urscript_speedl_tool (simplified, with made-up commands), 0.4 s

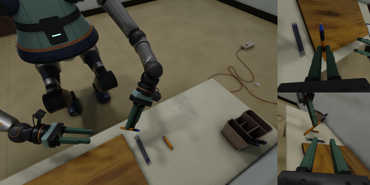R -188 501 214, 99 12 -2, 3 -36 -93, 32. L -42 516 258, -39 67 -63, -79 -60 -15, 9. Camera 627, -1 77 64, 100 2 0

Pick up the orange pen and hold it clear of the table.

right: speedl(in_tool([0.000, 0.000, 0.000, 0.00, 0.00, 0.00]), a=5)
right: rq_move(154)
left: speedl(in_tool([0.000, 0.104, 0.038, -0.21, 0.71, -1.00]), a=5)
left: rq_move(255)
